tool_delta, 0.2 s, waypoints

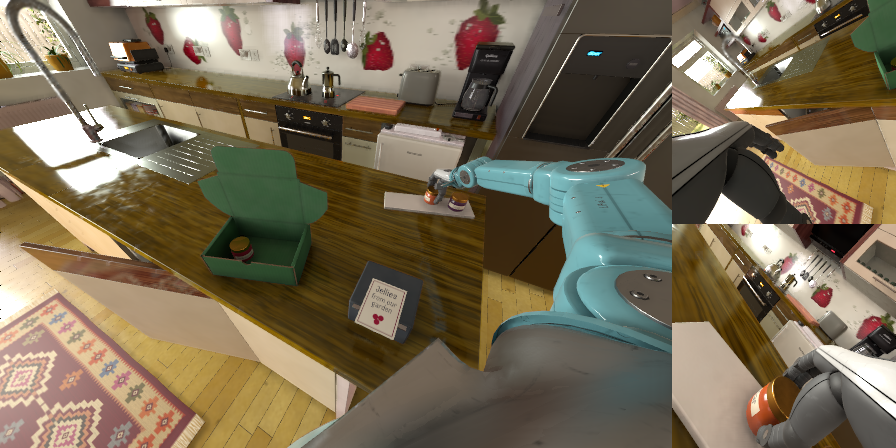R 361 477 682, 0 98 21, -2 -21 98, 50, tips 15 13 124, 21 79 125, 4 78 125. L -547 217 -13, 0 100 0, 52 0 -85, 96, tips 15 12 123, 21 -106 124, 4 -106 125. Base. Head -32 43. Camera 522, 0 68 74, 100 0 0

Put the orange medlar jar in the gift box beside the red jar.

R500504481500500500485t500518498i499489498m501493498 L500500500 B500500500
